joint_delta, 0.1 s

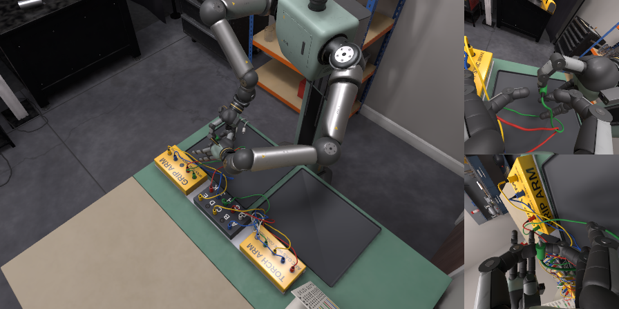R joints 106 -6 -127 110 -54 -53 25, 558 94 129, 79 26 -56, -61 14 -78, 6, tips 0 -14 127, 23 78 145, 0 9 130, -23 77 145. L joints 58 45 -57 78 -71 37 140, 563 113 160, -11 -90 -43, -92 -7 38, 36, tips 0 28 129, 23 -102 129, 0 -26 131, -23 -103 129. Torso joints 807. Base. Camera 914 938 1271, -27 -52 -81, -88 47 -1

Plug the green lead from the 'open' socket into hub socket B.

R498494489498506469489494t500516491i500500500m500472478r500500500 L492497500491503496510499t500500500m500500500r500500500 B500500500
